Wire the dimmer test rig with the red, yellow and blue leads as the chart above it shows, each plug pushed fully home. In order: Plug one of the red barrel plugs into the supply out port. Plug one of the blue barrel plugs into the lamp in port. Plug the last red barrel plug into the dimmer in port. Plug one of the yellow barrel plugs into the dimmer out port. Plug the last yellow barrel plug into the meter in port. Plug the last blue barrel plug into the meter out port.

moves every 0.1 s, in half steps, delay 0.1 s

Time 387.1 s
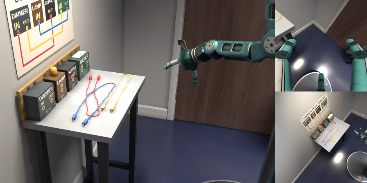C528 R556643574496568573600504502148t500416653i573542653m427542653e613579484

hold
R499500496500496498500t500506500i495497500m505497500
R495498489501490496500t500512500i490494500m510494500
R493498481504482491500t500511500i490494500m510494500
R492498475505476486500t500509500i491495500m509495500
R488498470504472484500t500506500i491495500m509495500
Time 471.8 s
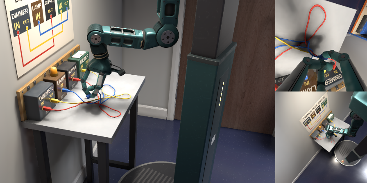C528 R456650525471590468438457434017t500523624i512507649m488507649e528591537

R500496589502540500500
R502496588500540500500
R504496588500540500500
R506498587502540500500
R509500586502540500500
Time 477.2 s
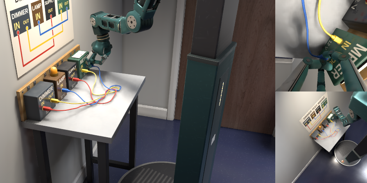C528 R445657606456589510413455522020t500523624i513507648m485508648e502585559

Ri508505502m493504502
Ri504502505m498501504
Ri499499504m502499504
Ri498499503m503498503
Ri498499502
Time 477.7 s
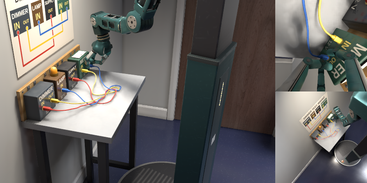C528 R445657606456589510413455522032t500523624i522512651m478513651e502585559

hold
hold
R508488498t500463526i499499500m501499500
R521472493t500453528i504502500m496502500
R537458484502500501500t500454521i509505500m491505500
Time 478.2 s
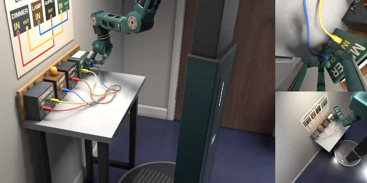C528 R447654605456589510413455522019t500495646i521512652m479512652e504586558

R551454475t500471506i513508500m487508500
R563456463503500505500t500477501i515509500m485509500
R570464458506500509500t500479500i516509500m484509500
R573470453507500511500t500479500i516509500m484510500
R572474451505500511500t500479501i517510500m483510500
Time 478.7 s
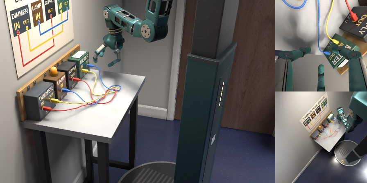C528 R461645598452587514415451520073t500456652i539523653m461523652e516590547

R567476454t500480501i517510500m483510500
R558480461t500481500i516510500m484510500
R543484473498500499500t500482500i516509500m484509500
R528490481495500495500t500481500i516509500m484509500
R515494492t500489500
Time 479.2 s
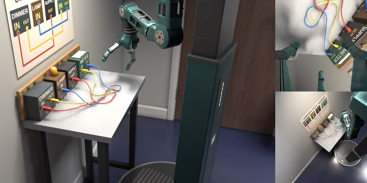C528 R476639587450585514417448520140t500421653i568539653m433539653e530591531

Rt500494499
Rt500499500
hold
hold
hold
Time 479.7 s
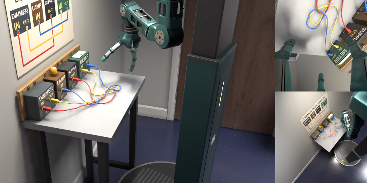C528 R477639587451586513417449521148t500415653i573542653m427542653e530591531

hold
hold
hold
hold
hold
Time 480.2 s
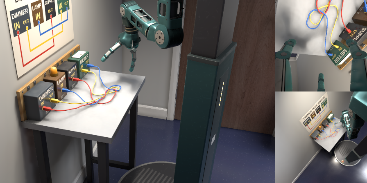C528 R477639587451586513417449521148t500415653i573542653m427542653e530591531

hold
hold
hold
hold
hold
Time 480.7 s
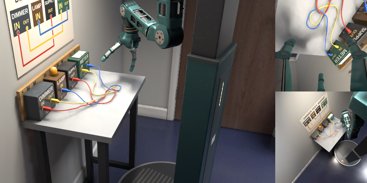C528 R477639587451586513417449521148t500415653i573542653m427542653e530591531

done
